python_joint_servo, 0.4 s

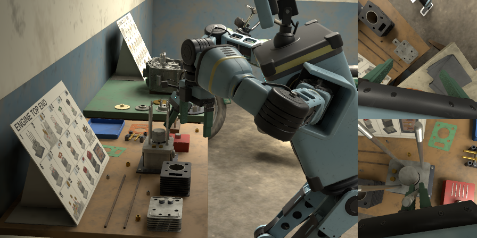R joints 131 42 -116 124 62 -59 -107, 496 -141 148, 44 16 -88, 34 -94 0, 10. L joints 136 70 -85 122 -72 106 -92, 389 332 316, 0 0 -100, -55 83 0, 110. Torso joints 410. Base. Camera 380 1592 760, 4 -95 -32, -100 -5 3
right.servo_j([2.282, 0.729, -2.031, 2.165, 1.074, -1.027, -1.875])
right.gripper.move(0.010)
left.servo_j([2.366, 1.223, -1.487, 2.124, -1.250, 1.843, -1.605])
left.gripper.move(0.110)
torso.move(0.410)
base.move(0.000, 0.000, 0.000)

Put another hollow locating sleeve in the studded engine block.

right.servo_j([2.186, 0.712, -2.060, 2.136, 0.949, -0.997, -1.827])
right.gripper.move(0.000)
